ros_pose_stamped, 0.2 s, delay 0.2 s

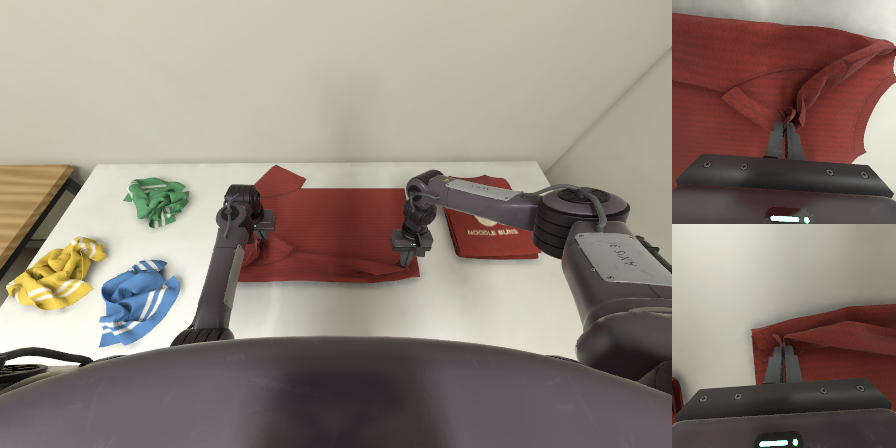R 445 -220 840, -26 0 -96, -1 100 0, 3. L 523 235 869, 4 0 -100, -1 100 0, 4. Base. Head 0 58. Camera 125 -1 1582, 53 0 -85, 0 -100 0
right_pose: {position: {x: 0.4452, y: -0.2200, z: 0.8400}, orientation: {x: 0.003, y: -0.991, z: -0.001, w: 0.133}}
right_gripper: {position: 0.0033}
left_pose: {position: {x: 0.5233, y: 0.2349, z: 0.8685}, orientation: {x: -0.004, y: 1.000, z: 0.001, w: 0.018}}
left_gripper: {position: 0.0040}
base: {forward: 0.0000, left: 0.0000, turn_left: 0.000}
head: {pan: 0.000, tilt: 1.012}

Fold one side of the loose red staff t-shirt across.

right_pose: {position: {x: 0.4582, y: -0.2202, z: 0.8288}, orientation: {x: 0.003, y: -0.981, z: 0.001, w: 0.196}}
right_gripper: {position: 0.0000}
left_pose: {position: {x: 0.5572, y: 0.2354, z: 0.8378}, orientation: {x: -0.004, y: 1.000, z: 0.001, w: -0.026}}
left_gripper: {position: 0.0000}
base: {forward: -0.0001, left: 0.0000, turn_left: 0.000}
head: {pan: -0.001, tilt: 1.012}
